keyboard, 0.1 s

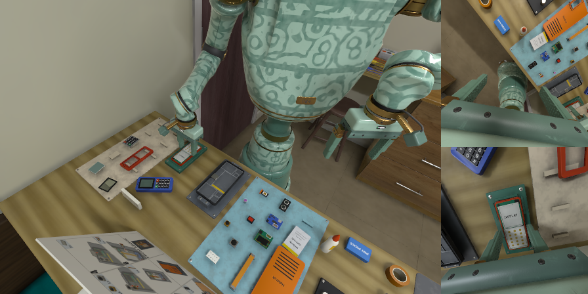R -77 622 575, 0 100 0, -80 0 60, 51. L 352 397 377, 0 100 0, -100 0 -3, 110. Base. Camera 1483, 5 72 69, 100 -7 0

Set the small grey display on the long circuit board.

R> a8 r9 s2
